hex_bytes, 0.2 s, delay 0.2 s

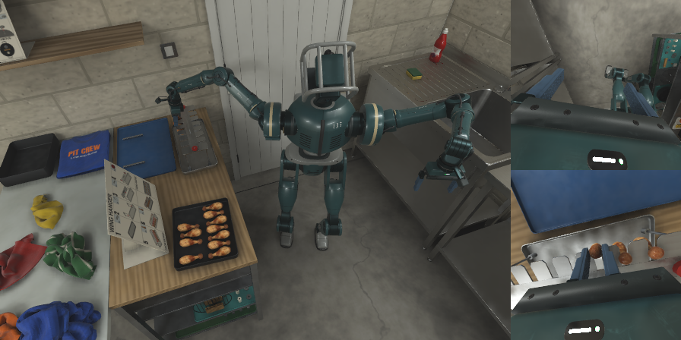R -507 1017 1327, -20 98 -7, -31 1 95, 23. L 617 900 703, 0 100 0, -99 0 11, 110. Base. Camera 1998, -4 73 68, 100 6 0

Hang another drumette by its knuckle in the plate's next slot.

7AC8057FC800800800CCC800800800800800800000800800800
